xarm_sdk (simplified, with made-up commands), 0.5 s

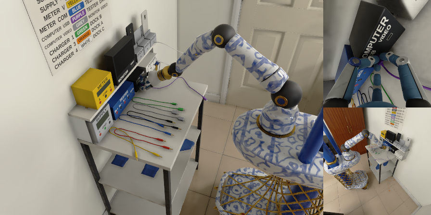R 775 -116 864, 83 2 -55, -55 -1 -83, 6, tips 0 -3 142, 13 8 146, -12 8 146. Base. Camera 180 912 1749, 31 -67 -67, -92 -38 -4
arm.set_servo_cartesian([774.8, -116.1, 863.9, -123.6, 0.2, -89.1])
arm.set_gripper_position(33)
arm.move_thumb(0.0, -2.8, 142.2)
arm.move_index(12.6, 7.9, 145.6)
arm.move_middle(-12.5, 7.6, 145.8)
base.move(0.0, 0.0, 0.0)

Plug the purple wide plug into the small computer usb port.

arm.set_servo_cartesian([777.8, -116.4, 864.7, -125.2, -0.2, -89.3])
arm.set_gripper_position(0)
arm.move_thumb(0.0, -1.7, 142.2)
arm.move_index(2.4, 4.3, 140.1)
arm.move_middle(-2.6, 3.8, 140.4)
base.move(-0.1, 0.0, 0.0)
